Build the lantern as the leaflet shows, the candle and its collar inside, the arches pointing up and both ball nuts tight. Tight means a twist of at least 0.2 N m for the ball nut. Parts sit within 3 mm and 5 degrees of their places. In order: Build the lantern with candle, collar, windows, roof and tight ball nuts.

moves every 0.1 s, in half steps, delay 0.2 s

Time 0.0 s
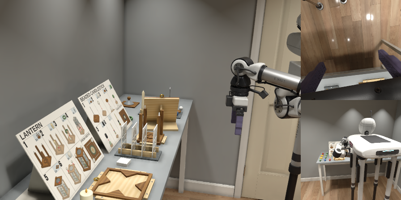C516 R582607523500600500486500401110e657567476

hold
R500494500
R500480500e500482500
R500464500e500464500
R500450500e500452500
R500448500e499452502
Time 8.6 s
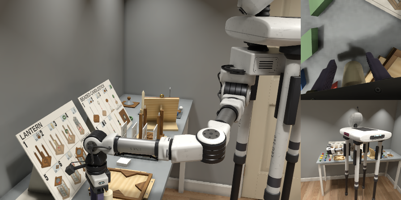C516 R460664481499600500457500590062e551602468

R516502508
R505500503
hold
R500500500
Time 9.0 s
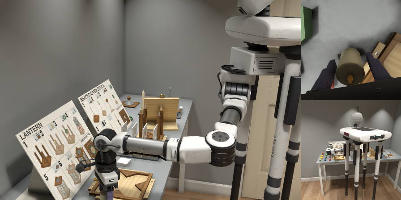C516 R465664484499600500457500590062e555602466

R500500500500500500474
hold
hold
hold
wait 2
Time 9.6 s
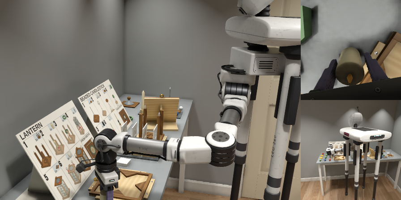C516 R465664484499600500457500590043e555602466

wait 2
R500478500500500500490
R500454500
R501426498
R500408500
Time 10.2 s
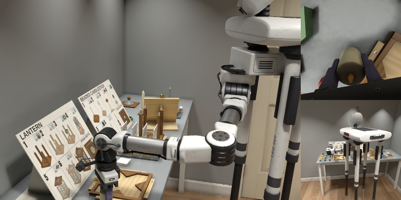C516 R465659484499600500457500590043e555600466

R498394499
R500390500
R500390500e492450497
R500390500e491434499
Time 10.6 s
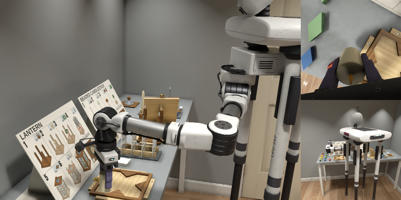C516 R465639484499600500457500590043e554590464

R498396499
R500402500e495422504
R500426500e499432504
R500448500e501438506
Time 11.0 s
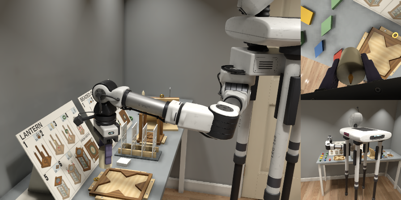C516 R465618484499600500457500590043e553576464

R500474500e503466502
Re502488501
hold
hold
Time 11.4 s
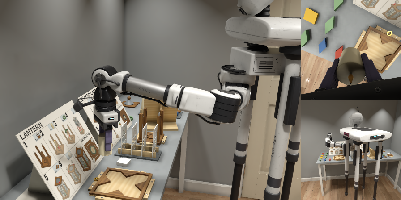C516 R465611484499600500457500590043e553568465

hold
B499498500
B497495500
R500500500 B495490500
B494486500
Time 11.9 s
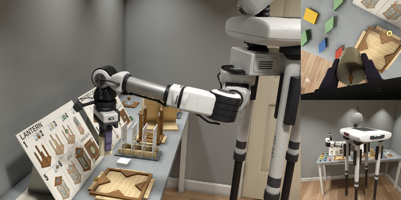C516 R465611484499600500457500590043e554568466

B492482500
B490478500
B489474500
B488471500
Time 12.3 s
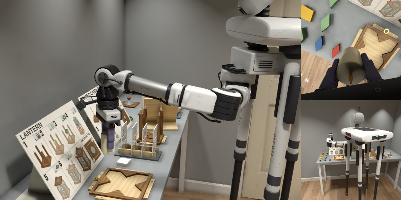C516 R467611490499600500457500590043e556568473

B486468500
B484465500
B483462500
B483460499
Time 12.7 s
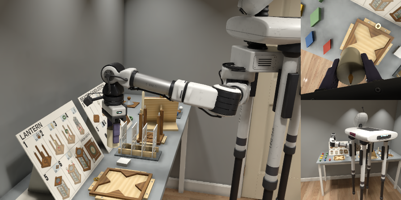C516 R471611503499600500457500590043e560568486

B482458499
B481456500
B480455500
B479454500
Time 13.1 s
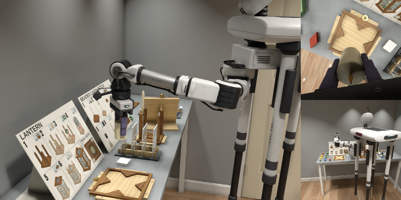C516 R476611521499600500457500590043e565568504

B479453500
B479452500
B480452500
B480453500
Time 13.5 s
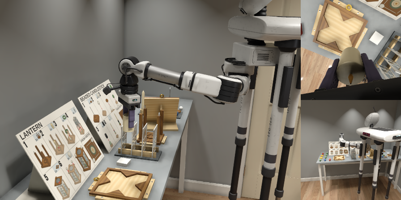C516 R482611541499600500457500590043e571568524

B480454500
B480455500
B481457500
B482459500
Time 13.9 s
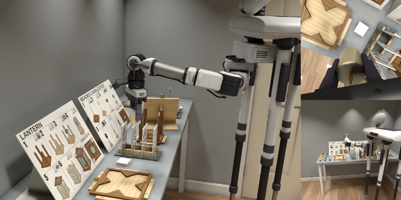C516 R488611561499600500457500590043e577568544

B483461499
B483463499
B485466500
B486469500
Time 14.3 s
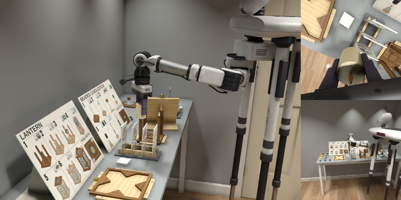C516 R493611578499600500457500590043e581568561

B488472500
B489476500
B491480500
B493484500
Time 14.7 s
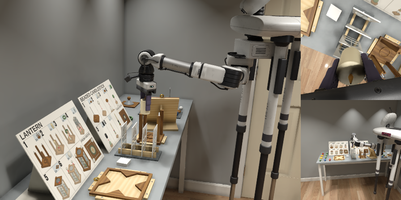C516 R497611591499600500457500590043e585568574

B495487500
B497491500
hold
hold
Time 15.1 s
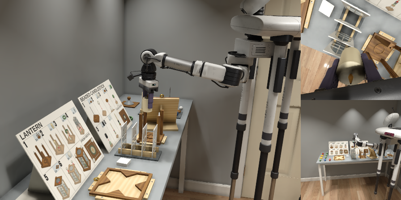C516 R499611598499600500457500590043e587568579

hold
R504496524500506500500
R510492554500514500500
R514484588500536500500
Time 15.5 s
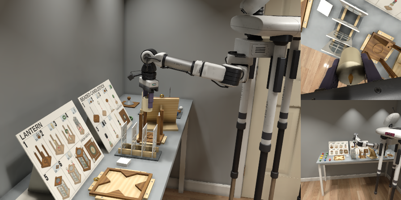C516 R499611598499600500457500590043e587568580

R517480606500558500500
R519480617500570500500e481468514
R520486616501568498500e477466516
R517508592501550498500
